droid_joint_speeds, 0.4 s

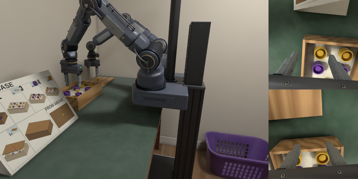R joints 6 55 11 76 -36 56 -68, 574 -192 132, 0 0 -100, -100 -2 0, 57. L joints -3 46 5 91 -31 50 -60, 518 157 159, 0 0 -100, 100 3 0, 67. Torso joints 585. Base. Camera -73 1022 464, 23 -92 -32, -97 -25 2

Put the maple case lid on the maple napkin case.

[0.27, 0.06, 0.02, -0.34, 0.05, 0.15, -0.42, 0.48, 0.10, -0.23, 0.00, 0.22, 0.00, -0.03, -0.09, 0.35, 0.000, 0.000, 0.000, 0.000]
